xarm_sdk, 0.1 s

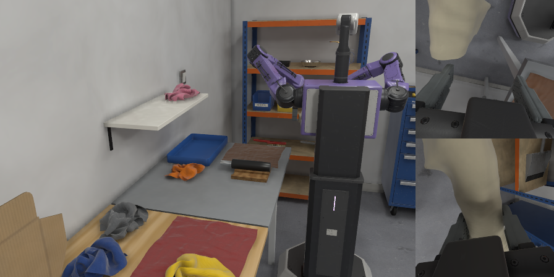R 485 23 134, 50 1 -87, 87 0 50, 52. L 430 206 152, 0 0 -100, -100 -1 0, 94. Base. Camera -1716 174 732, 91 25 -32, 25 -97 -3
right.set_servo_cartesian([484.6, 23.3, 134.5, 150.1, -0.3, 90.2])
right.set_gripper_position(470)
left.set_servo_cartesian([429.7, 205.7, 151.6, 179.9, 0.2, -89.4])
left.set_gripper_position(848)
base.move(0.0, 0.0, 0.0)

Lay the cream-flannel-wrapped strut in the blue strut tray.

right.set_servo_cartesian([483.6, 23.3, 137.2, 149.8, -0.3, 90.2])
right.set_gripper_position(390)
left.set_servo_cartesian([429.1, 205.7, 151.9, 180.0, 0.2, -89.4])
base.move(8.0, 0.0, 0.0)
